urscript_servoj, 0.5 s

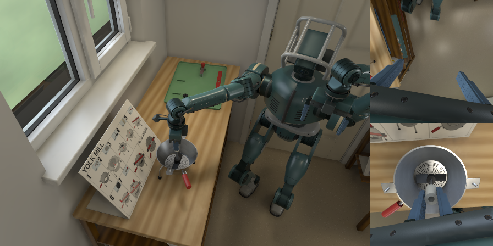R joints 119 -15 123 54 53 89 29, 586 -310 172, 0 -1 -100, -87 -50 1, 22. L joints 160 22 -129 75 -30 106 -141, 386 157 401, 0 0 -100, 0 100 0, 110. Torso joints 260. Base. Camera 1208 167 1054, -59 -41 -69, -57 82 0
servoj([2.0786, -0.2531, 2.1384, 0.9381, 0.9186, 1.5515, 0.5112]) # right
rq_move(203) # right
servoj([2.7985, 0.3774, -2.2448, 1.3126, -0.5237, 1.8564, -2.4546]) # left
rq_move(0) # left
set_torso([0.260])
set_base([0.000, 0.000, 0.0000])

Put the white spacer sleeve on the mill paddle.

servoj([2.0106, -0.2869, 2.1563, 1.0352, 0.9629, 1.4322, 0.4670]) # right
rq_move(250) # right
servoj([2.7992, 0.3780, -2.2448, 1.3135, -0.5236, 1.8562, -2.4542]) # left
